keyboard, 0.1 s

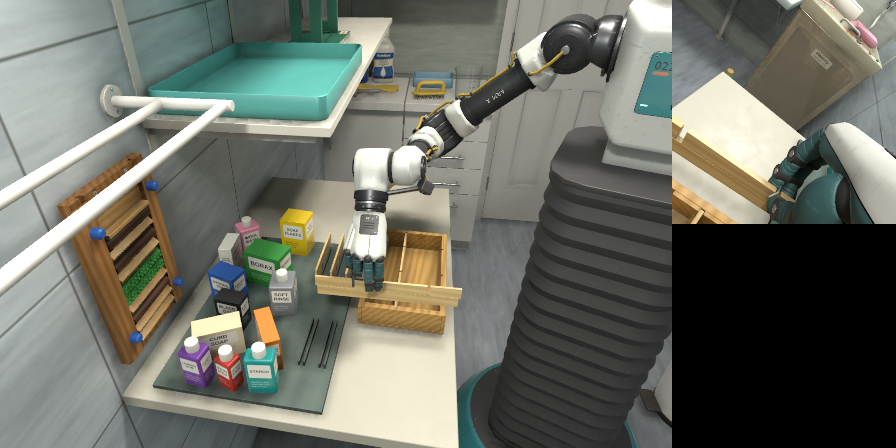R 60 565 677, -1 100 -4, -15 -4 -99, 0, tips 16 38 124, 24 54 125, 7 54 125, -10 43 56, -22 42 51. Base. Camera 696, -1 54 84, 100 2 0

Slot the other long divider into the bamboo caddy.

> d8 r1 w5 q7 x1
